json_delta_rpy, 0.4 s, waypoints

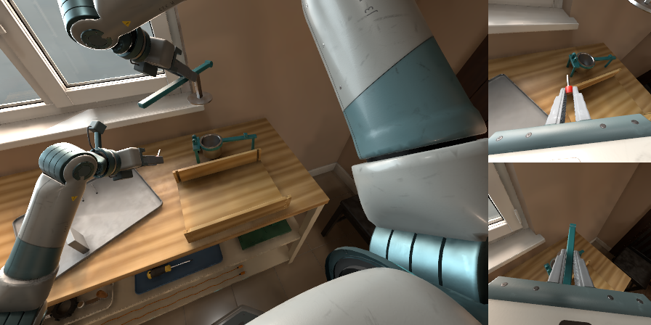R 690 -178 433, 43 -63 -65, -83 -56 0, 18. L 657 -9 202, 48 -55 -69, -47 -82 33, 16. Base. Camera 126 -39 676, 59 -34 -73, -49 -87 0

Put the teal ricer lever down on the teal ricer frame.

{"right": {"position": {"x": 25.9, "y": -23.1, "z": 51.3}, "rotation": {"roll": -0.1, "pitch": -0.1, "yaw": 28.5}, "grip": 0.00}, "left": {"position": {"x": 43.1, "y": -121.0, "z": -76.3}, "rotation": {"roll": -5.2, "pitch": 10.2, "yaw": 7.2}, "grip": 0.00}, "base": {"forward": 0.0, "left": -0.1, "turn_left": 0.0}}
